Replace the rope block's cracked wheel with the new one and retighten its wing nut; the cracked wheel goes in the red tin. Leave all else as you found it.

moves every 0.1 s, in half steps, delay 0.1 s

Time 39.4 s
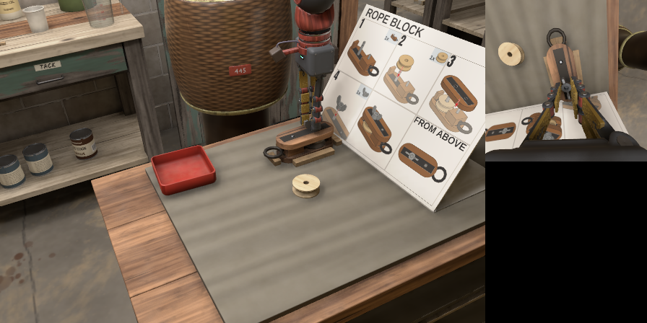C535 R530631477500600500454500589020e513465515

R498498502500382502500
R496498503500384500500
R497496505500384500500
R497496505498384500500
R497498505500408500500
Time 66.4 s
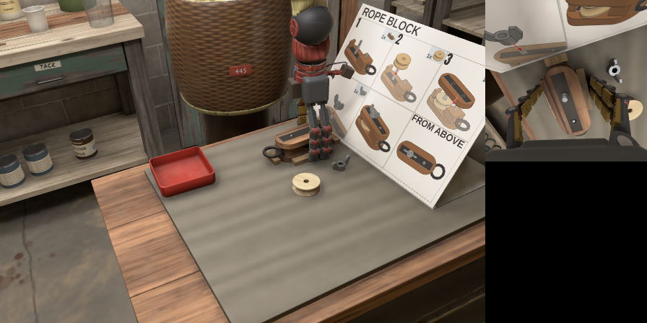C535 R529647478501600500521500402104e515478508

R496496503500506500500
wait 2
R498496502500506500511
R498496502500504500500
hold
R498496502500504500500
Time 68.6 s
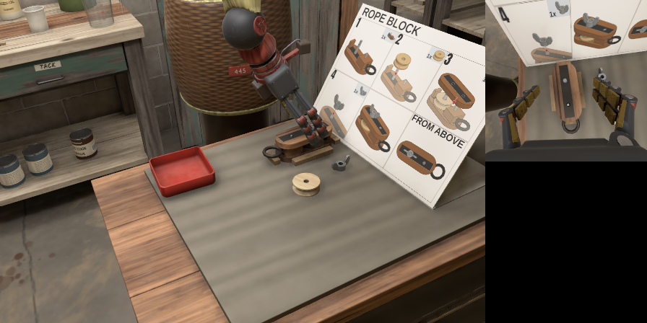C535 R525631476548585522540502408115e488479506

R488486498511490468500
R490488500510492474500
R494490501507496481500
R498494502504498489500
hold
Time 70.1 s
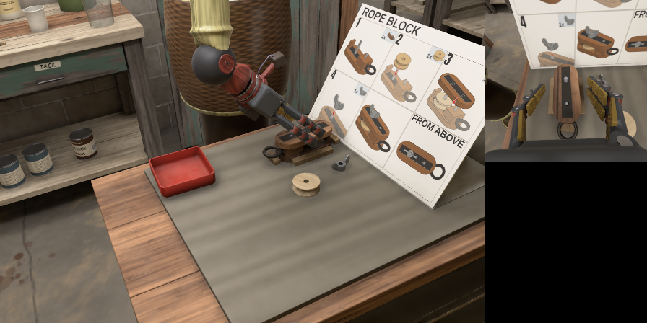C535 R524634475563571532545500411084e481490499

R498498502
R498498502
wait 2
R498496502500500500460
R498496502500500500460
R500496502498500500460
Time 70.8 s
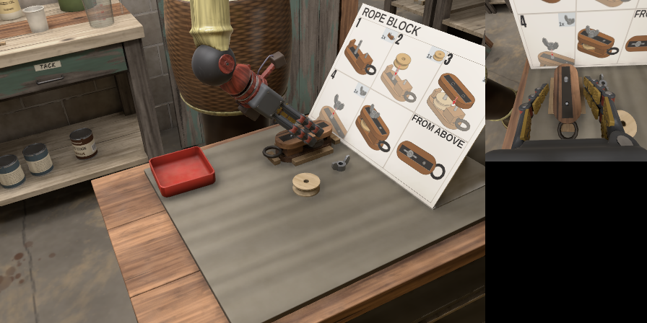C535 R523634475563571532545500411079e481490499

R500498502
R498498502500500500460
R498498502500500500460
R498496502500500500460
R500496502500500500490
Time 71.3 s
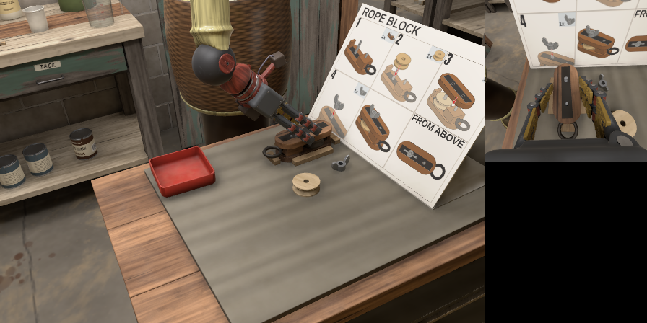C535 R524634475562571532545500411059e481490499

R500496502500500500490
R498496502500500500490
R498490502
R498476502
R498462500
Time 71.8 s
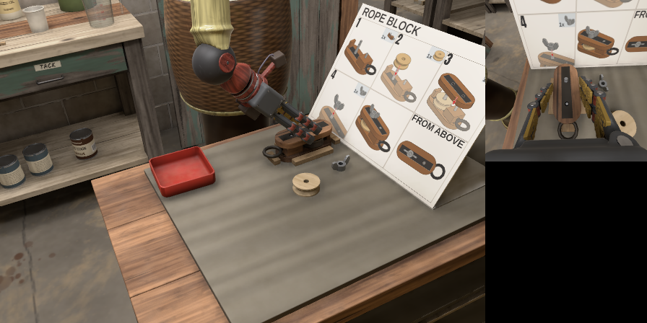C535 R524633475562571532545500411059e481490499

R498452500
R493448491500504500500
R482446472500510500500
R466462446500520500500
R452488424502530498500
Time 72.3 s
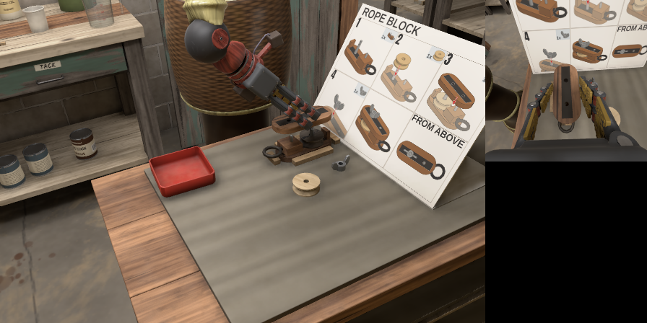C535 R521621472564572528541500409059e480481503

R444510411502538498500
R441518406500540498500
R444516407498540500500
R444516409498540502500
R444516409498542502500
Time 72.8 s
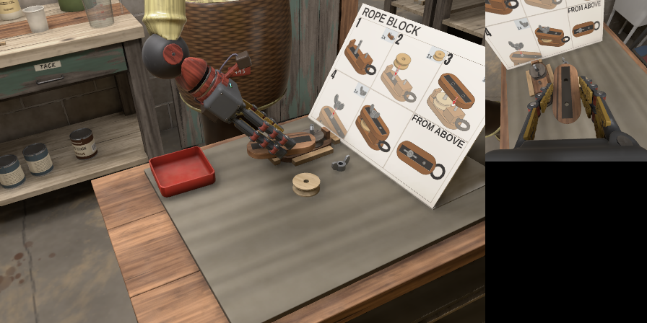C535 R506625446570571505507501400059e467488499

R444516407498542500500
R444518407498540500500
R444522407498540500500
R454532422498534502500
R468542446496524503500
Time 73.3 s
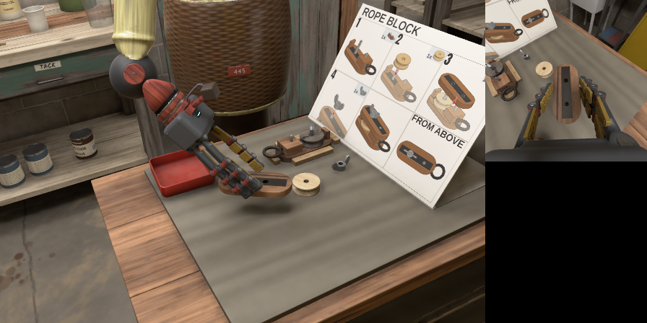C535 R493630425569571484476501403059e461495496

R484544474496514503500
R495534493498508500500
R500520500
hold
R503500504
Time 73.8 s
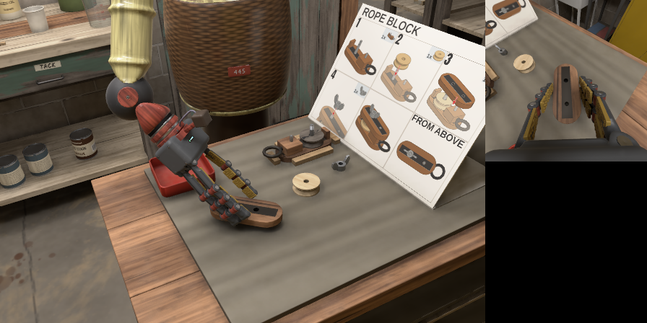C535 R489639419566571477468500405059e458504493

R503498504
hold
hold
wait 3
R505496503
hold
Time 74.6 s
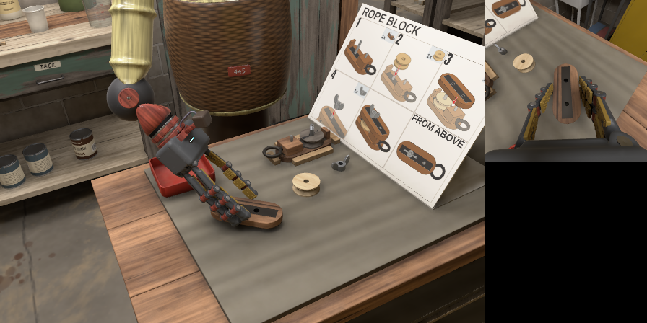C535 R490639419566571477468500405059e458504493

R505496503
hold
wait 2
R503504504
R503510504
R503512504
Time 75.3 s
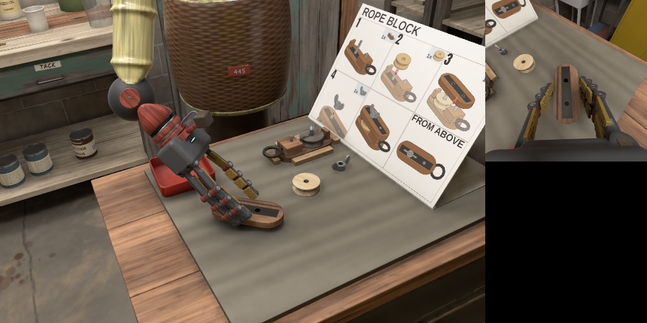C535 R490640419566571477468500405059e459505492

R500508502
R500504502
hold
hold
hold
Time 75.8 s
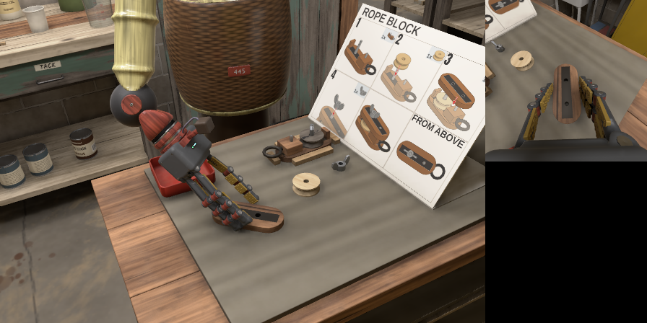C535 R490643419566571477468500405059e459506492

hold
R502498502500500500516
hold
hold
hold
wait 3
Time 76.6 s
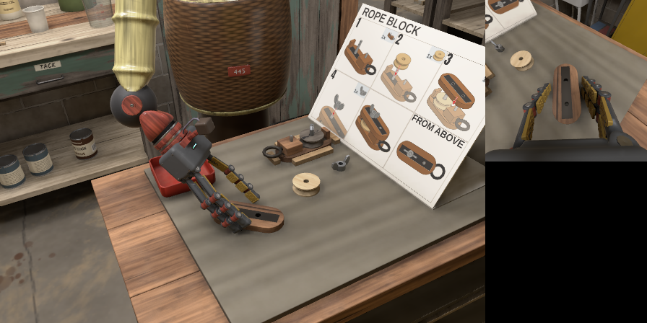C535 R490643419566571477468500405075e459507492

hold
R501488504
R500474502
R505452509500498500500
R516436524500492500500
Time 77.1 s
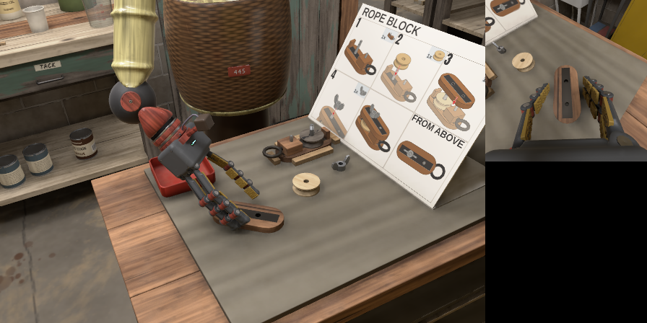C535 R490639420566571477468500405075e459503493

R534440550500484500500
R550460575500478500500
R560478592500474500500
R563486596500470500500
R561488594502470500500
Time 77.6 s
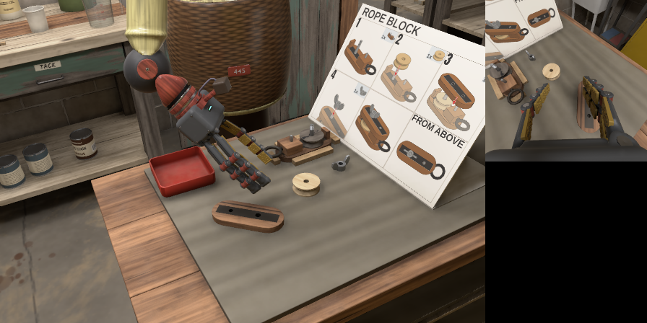C535 R502629437569571489485499401075e465491499

R561488594502470498500
R561488596502470498500
R561488596502470500500
R561486596502470500500
R561488596500470498500
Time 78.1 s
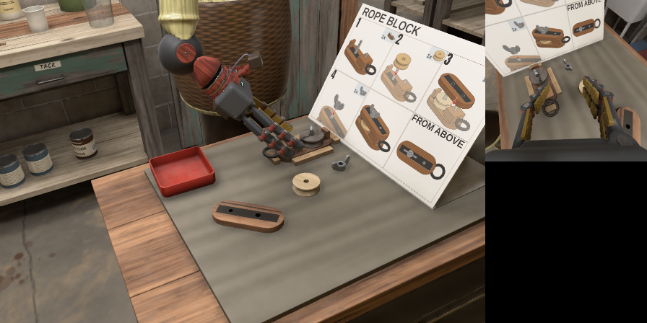C535 R517627461570571507510500401075e474484503

R556498591500470498500
R551516585502472500500
R538534563502480500500
R521550533
R505548509500496498500
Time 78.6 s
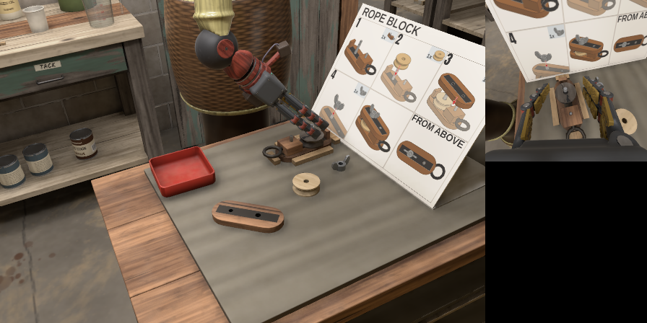C535 R529631478567571520529500404075e482485504

R499536504
R496518501
R497506505
hold
R498498502
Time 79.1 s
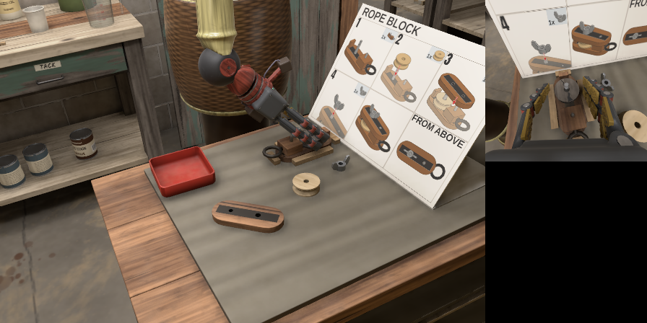C535 R529639478568571521530499405075e482492500

hold
hold
hold
hold
hold
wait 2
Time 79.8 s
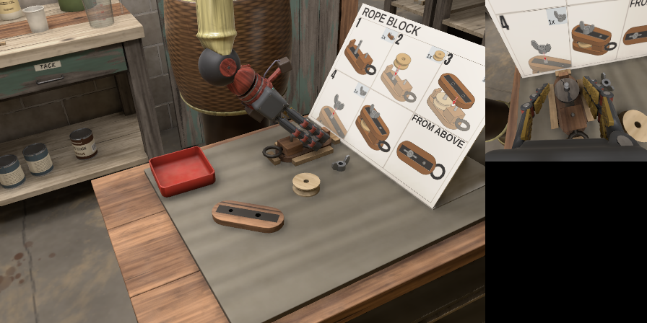C535 R529639478568571521530499405075e482492500

R496498503
hold
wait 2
R498494498500502500460
R498492498500502500460
R498494498500500500460
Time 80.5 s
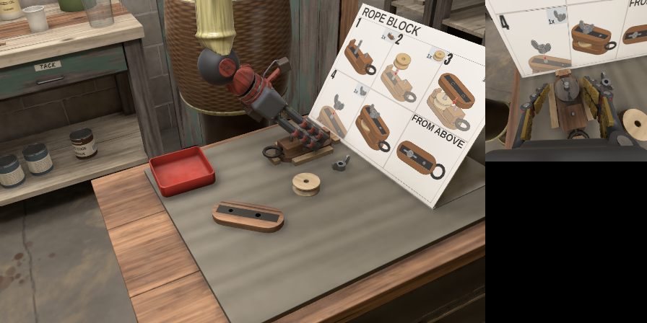C535 R528639478568571520529500404075e482492500

hold
R498496502500500500460
R498496502500500500460
R498496502500500500460
R500498502500500500490
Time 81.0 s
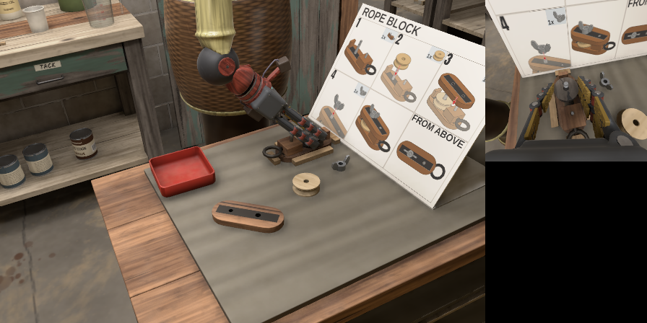C535 R528638478568571521529500404054e482492500

R500496502500500500490
R498494502500500500490
R498480500
R498466500
R498450502
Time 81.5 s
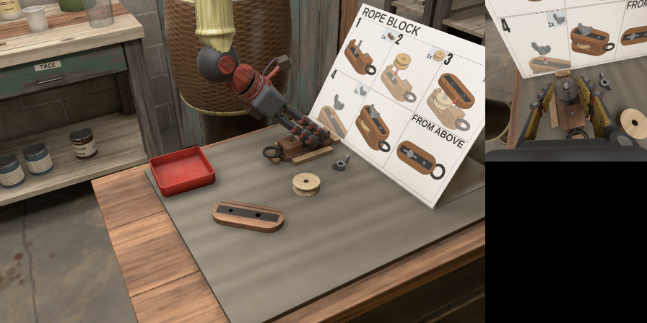C535 R528635478568571520529500404053e482489501

R498442502
R496434501
R488436498502502500500
R458448488502512500500
R424464479500522498500
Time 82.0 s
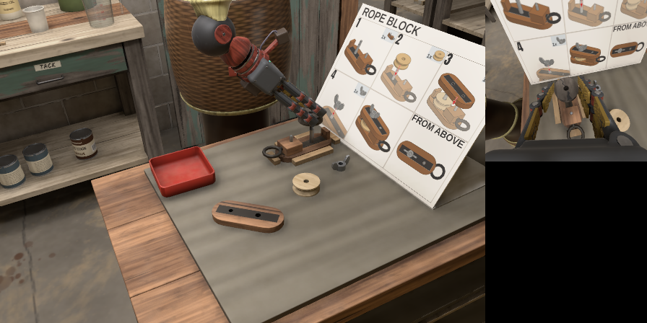C535 R525621477568571518526500403053e479477508

R397482473500528498500
R386498471500530500500
R386506469500530500500
R388508468500530500500
R390508470500532502500
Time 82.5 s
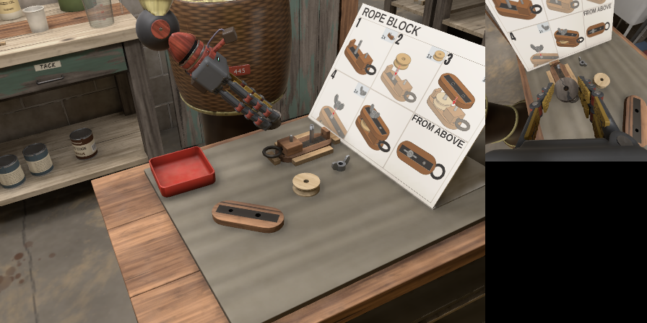C535 R501620470571570502503500400053e464476510

R390508470500532502500
R390508470500532502500
R390508470500532502500
R390508468500532502500
R394510469498530502500
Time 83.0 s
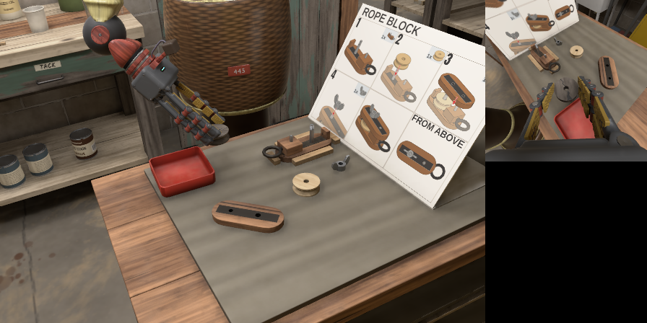C535 R470623461569570481473500404053e444480515

R418524476498524502500
R447538486500516502500
R477538495500508502500
R494526499
R502512502
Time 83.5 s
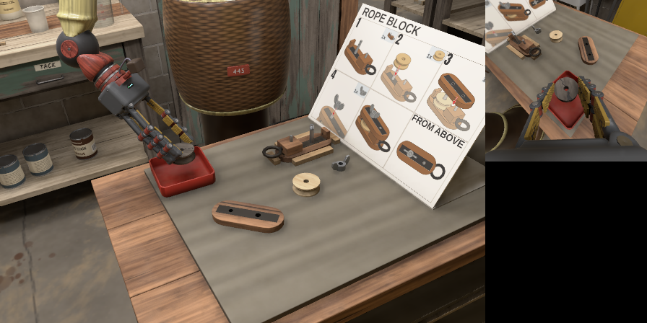C535 R456630457565570472461500408053e436488514

hold
hold
hold
hold
hold
R504498501
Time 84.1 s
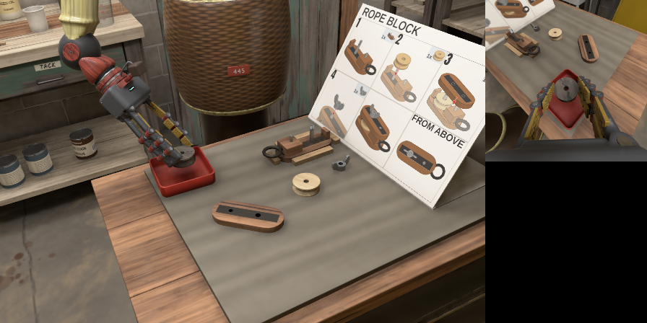C535 R456631457565571472461500408053e436488514

hold
R505496503500502500500
hold
hold
R500498502
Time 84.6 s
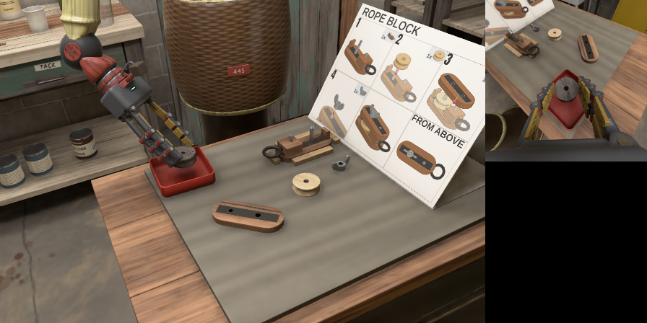C535 R457631457565571472460500408053e436488514

R502504502500498500500
R509516503
R511530504
R507536505
R503532504
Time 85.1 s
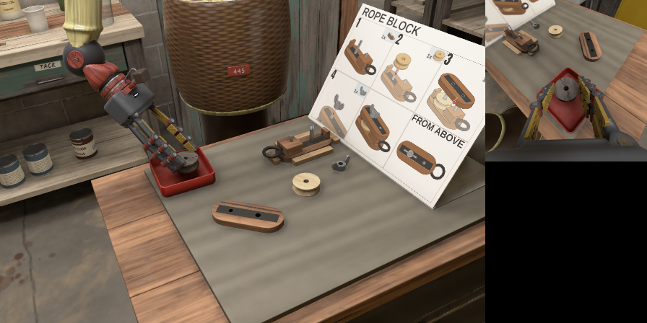C535 R458637457565571473461500408053e435493512

R501522504
R500510502
hold
R502498502
R502498502
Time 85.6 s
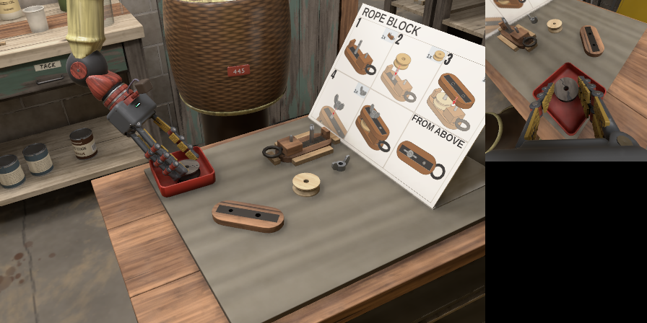C535 R458641457565571472461500408053e435496511

hold
hold
hold
R501496504500500500512
hold
hold
